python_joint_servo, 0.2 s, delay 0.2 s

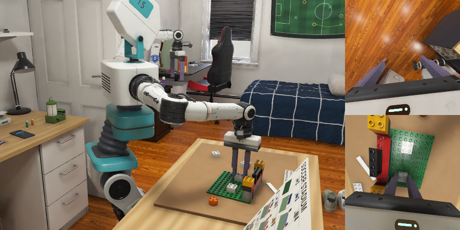R joints 85 99 -93 108 -92 82 -29, 320 -522 38, 0 0 -100, -62 79 0, 30. L joints -35 131 38 80 123 -92 16, 477 403 267, 0 0 -100, 0 -100 0, 128. Torso joints 312. Base. Camera -394 -1460 610, 40 88 -28, 91 -41 1
right.servo_j([1.488, 1.721, -1.629, 1.878, -1.600, 1.432, -0.509])
right.gripper.move(0.030)
left.servo_j([-0.603, 2.293, 0.669, 1.389, 2.149, -1.608, 0.272])
left.gripper.move(0.128)
torso.move(0.312)
base.move(0.000, 0.000, 0.000)

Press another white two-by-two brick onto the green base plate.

right.servo_j([1.478, 1.717, -1.636, 1.871, -1.599, 1.416, -0.512])
right.gripper.move(0.000)
left.servo_j([-0.606, 2.300, 0.671, 1.383, 2.152, -1.610, 0.272])
torso.move(0.311)
